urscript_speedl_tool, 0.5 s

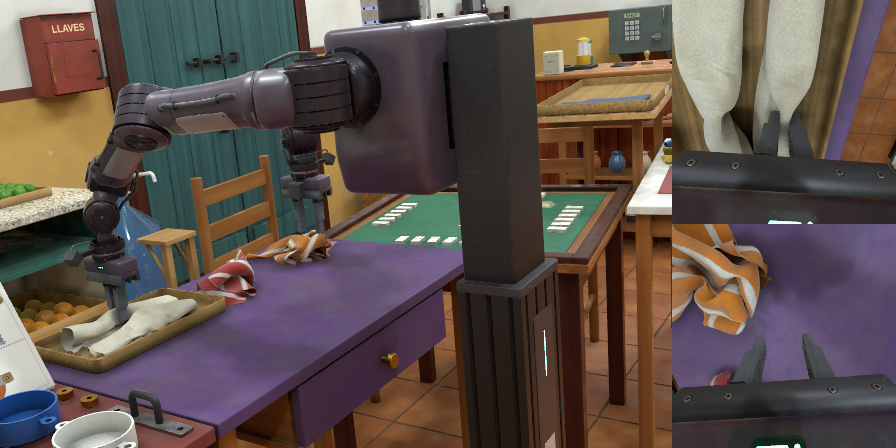R -105 439 1775, 0 100 0, 81 0 -58, 41. L -491 509 1495, -1 100 0, -81 -1 59, 10. Base. Camera 1341, -3 24 97, 99 11 0

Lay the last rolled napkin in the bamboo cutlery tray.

speedl(in_tool([0.000, 0.000, 0.000, 0.00, 0.00, 0.00]), a=5) # right
rq_move(160) # right
speedl(in_tool([0.001, 0.000, 0.006, 0.00, 0.00, 0.00]), a=5) # left
rq_move(243) # left
set_base([0.000, 0.000, 0.000])
